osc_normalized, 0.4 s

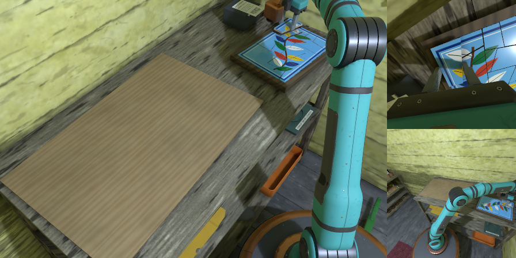R 686 -585 51, 0 0 -100, -99 11 0, 51. Camera 51 563 856, 47 -46 -76, -70 -72 0

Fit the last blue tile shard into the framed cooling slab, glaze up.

[0.002, 0.008, 0.002, 0.000, 0.000, 0.000, 0.17]
